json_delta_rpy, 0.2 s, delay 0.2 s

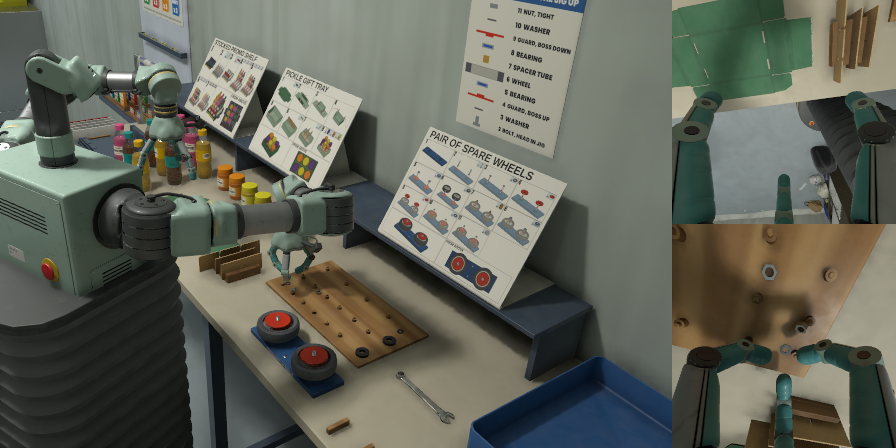R 517 -180 29, 0 0 -100, -83 56 0, 31, tips 0 -23 133, 21 12 132, -20 12 133. L 479 193 250, 0 0 -100, 0 -100 0, 142, tips 0 82 147, 71 -41 147, -71 -41 147. Base. Camera -640 -1026 923, 76 46 -46, 54 -84 4

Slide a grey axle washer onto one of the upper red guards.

{"right": {"position": {"x": 0.4, "y": -0.7, "z": -4.6}, "grip": 0.21}}
